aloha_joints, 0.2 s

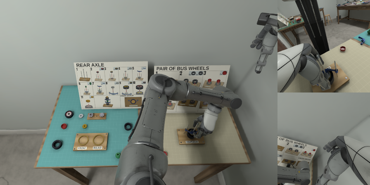R joints 106 35 -57 84 -108 100 -113, 605 46 553, 0 0 -100, 100 0 0, 104, tips 9 -10 133, 25 112 135, 7 113 135, -11 113 131. L joints 72 28 -83 81 111 -97 -92, 529 109 91, -7 33 -94, 97 26 2, 16, tips 16 -28 122, 17 -74 124, 7 -47 80, -11 -43 71. Torso joints 831. Base. Camera 80 224 908, 55 25 -80, 40 -92 -1
[1.250, 0.488, -1.447, 1.417, 1.945, -1.692, -1.612, 0.15, 0.016, -0.028, 0.122, 0.017, -0.074, 0.124, 0.007, -0.047, 0.080, -0.011, -0.043, 0.071, 1.847, 0.613, -0.987, 1.462, -1.885, 1.752, -1.970, 1.00, 0.009, -0.010, 0.133, 0.025, 0.112, 0.135, 0.007, 0.113, 0.135, -0.011, 0.113, 0.131, 0.831, 0.000, 0.000, 0.000]

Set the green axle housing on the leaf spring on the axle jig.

[1.297, 0.530, -1.419, 1.482, 2.000, -1.722, -1.566, 0.15, 0.016, -0.028, 0.122, 0.017, -0.073, 0.123, 0.007, -0.047, 0.080, -0.011, -0.043, 0.071, 1.843, 0.614, -0.988, 1.467, -1.887, 1.750, -1.967, 1.00, 0.009, -0.010, 0.133, 0.025, 0.112, 0.135, 0.007, 0.113, 0.135, -0.011, 0.113, 0.131, 0.833, 0.000, 0.000, 0.000]
